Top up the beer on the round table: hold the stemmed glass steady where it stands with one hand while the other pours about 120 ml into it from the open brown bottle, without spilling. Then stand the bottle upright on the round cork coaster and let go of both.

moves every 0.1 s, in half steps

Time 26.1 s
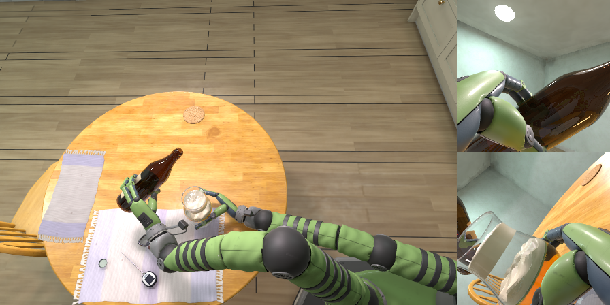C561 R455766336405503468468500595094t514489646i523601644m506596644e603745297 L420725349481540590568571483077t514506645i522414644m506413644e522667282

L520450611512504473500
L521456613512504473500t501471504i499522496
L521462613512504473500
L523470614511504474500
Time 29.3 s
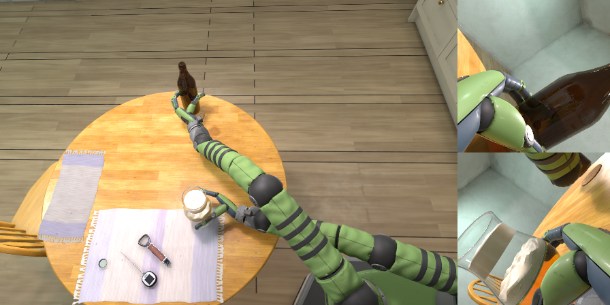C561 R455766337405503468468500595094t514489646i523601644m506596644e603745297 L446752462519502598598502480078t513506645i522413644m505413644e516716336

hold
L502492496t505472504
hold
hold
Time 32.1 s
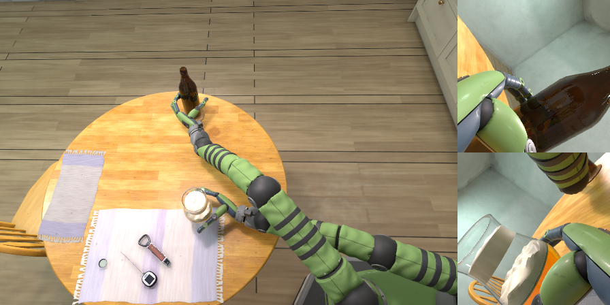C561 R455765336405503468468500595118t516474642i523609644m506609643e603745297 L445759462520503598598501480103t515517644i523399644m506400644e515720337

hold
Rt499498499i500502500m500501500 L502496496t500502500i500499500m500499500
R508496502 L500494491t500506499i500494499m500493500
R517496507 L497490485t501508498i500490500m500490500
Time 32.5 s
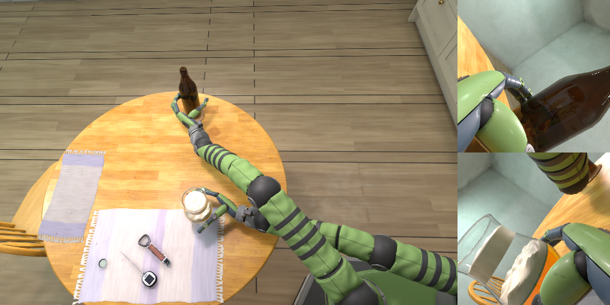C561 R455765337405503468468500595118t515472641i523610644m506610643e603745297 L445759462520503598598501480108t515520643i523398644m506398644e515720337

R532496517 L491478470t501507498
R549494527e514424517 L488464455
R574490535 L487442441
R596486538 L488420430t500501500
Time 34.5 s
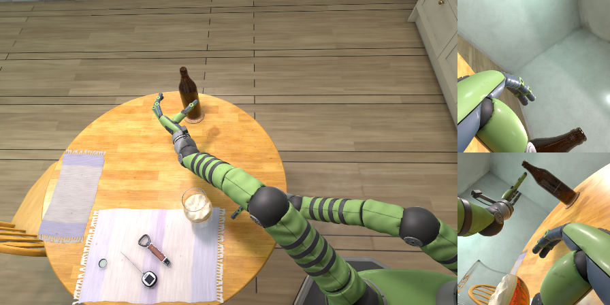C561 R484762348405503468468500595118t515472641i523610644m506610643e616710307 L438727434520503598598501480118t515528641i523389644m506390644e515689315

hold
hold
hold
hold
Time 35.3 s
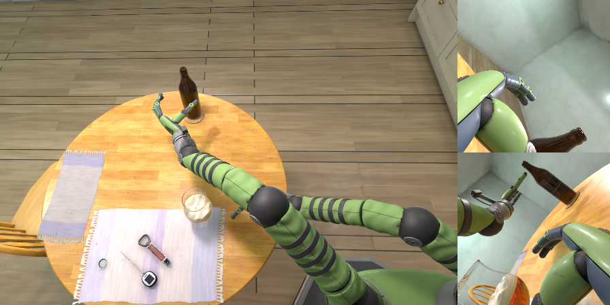C561 R484763348405503468468500595118t515472641i523610644m506610643e615710307 L438727434520503598598501480118t515528641i523389644m506390644e515689315

hold
hold
hold
hold
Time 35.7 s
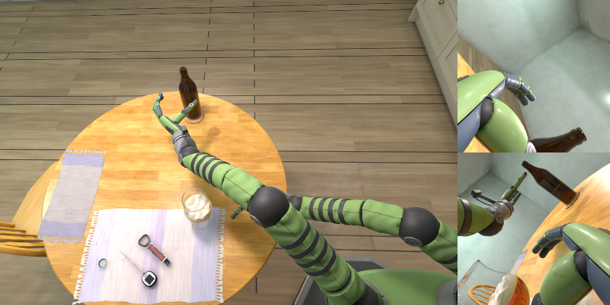C561 R484763348405503468468500595118t515472641i523610644m506610643e615710307 L438727434520503598598501480118t515528641i523389644m506390644e515689315

done
